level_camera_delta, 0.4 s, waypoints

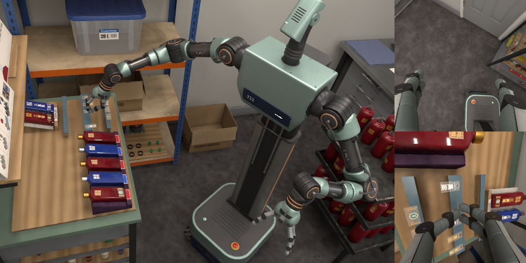R -362 1214 1287, -45 88 -14, -84 -47 -25, 0, tips 0 -8 145, 12 6 146, -12 5 146. L 414 1119 619, -29 90 -32, -73 0 68, 126, tips 0 75 145, 12 -74 147, -12 -74 147. Base. Camera 1331, 9 71 70, 99 -13 0

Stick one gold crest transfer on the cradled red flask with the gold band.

R553469371497500513500t500506497i500494498m500494497 L501500500500500500500 B500500500
